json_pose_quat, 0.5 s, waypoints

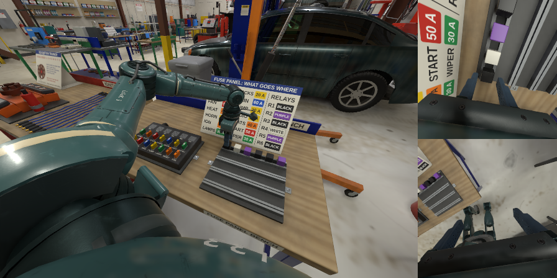R 393 -200 440, 0 0 -100, 0 -100 0, 110. L 505 326 70, 0 0 -100, -95 -32 0, 42. Base. Head 43 40. Camera 91 58 484, 56 52 -64, 68 -73 0
{"right": {"position": [0.393, -0.200, 0.440], "rotation": [0.000, -1.000, 0.001, 0.000], "gripper": 0.110}, "left": {"position": [0.505, 0.326, 0.070], "rotation": [0.000, -0.812, 0.584, 0.001], "gripper": 0.042}, "base": [0.000, 0.000, 0.000], "head": [0.751, 0.698]}

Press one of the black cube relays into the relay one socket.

{"left": {"position": [0.505, 0.326, 0.054], "rotation": [0.001, -0.812, 0.583, 0.001], "gripper": 0.035}, "head": [0.749, 0.697]}
